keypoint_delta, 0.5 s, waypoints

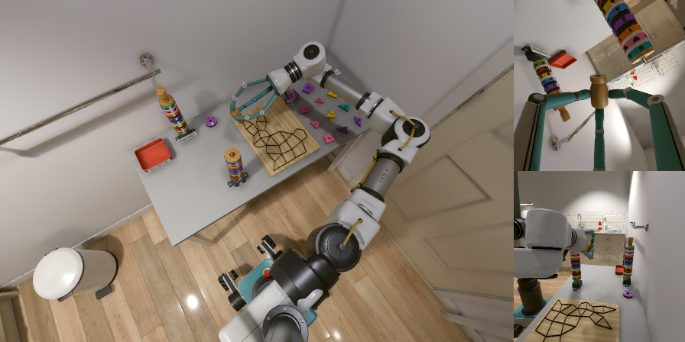R -73 671 465, -84 34 -43, -3 -81 -58, 25, tips 0 -22 199, 18 11 199, -12 7 197. Camera 1722, 0 93 36, 100 0 0

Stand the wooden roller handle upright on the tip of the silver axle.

R498512379478384479507423489t500510497i489487495m504496498
